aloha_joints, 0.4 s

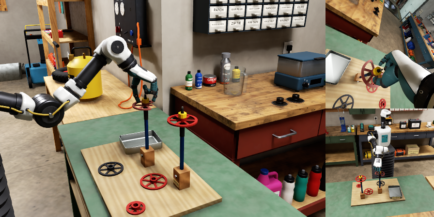R joints 59 -4 75 -16 -97 18, 656 -242 298, -1 1 -100, 92 -39 -1, 27, tips 15 17 124, 15 76 126, 6 44 74, -10 40 66, -21 39 60. Torso joints 332. Base. Camera 129 -1136 650, 52 78 -35, 83 -56 -1
[1.038, -0.061, 1.306, -0.286, -1.696, 0.315, 0.28, 0.015, 0.017, 0.124, 0.015, 0.076, 0.126, 0.006, 0.044, 0.074, -0.010, 0.040, 0.066, -0.021, 0.039, 0.060, 0.332, 0.000, 0.000, 0.000]

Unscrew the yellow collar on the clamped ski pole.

[1.191, -0.156, 0.886, -0.713, -1.798, 1.093, 0.28, 0.015, 0.017, 0.125, 0.015, 0.076, 0.126, 0.007, 0.044, 0.074, -0.010, 0.041, 0.066, -0.021, 0.039, 0.060, 0.332, 0.000, 0.000, 0.000]
